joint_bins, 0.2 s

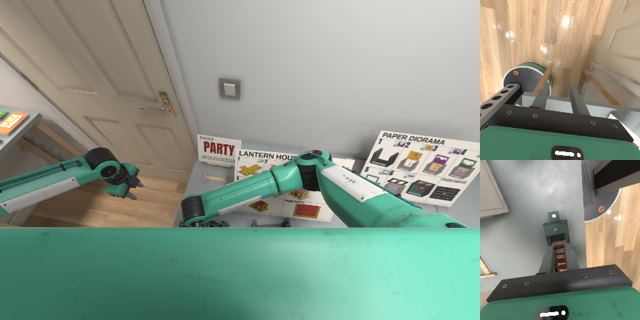R joints 51 -2 -108 96 -130 81 27, 281 137 61, -2 0 -100, -99 16 2, 21. L joints 27 74 -60 118 61 -71 -56, 397 403 143, -1 0 -100, 98 -18 -1, 42. Torso joints 856. Base. Head 0 58. Camera 123 4 812, 53 0 -85, 0 -100 0

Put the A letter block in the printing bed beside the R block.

128 128 128 128 127 127 128 27 128 128 128 128 128 128 128 97 128 128 128 128 128 128
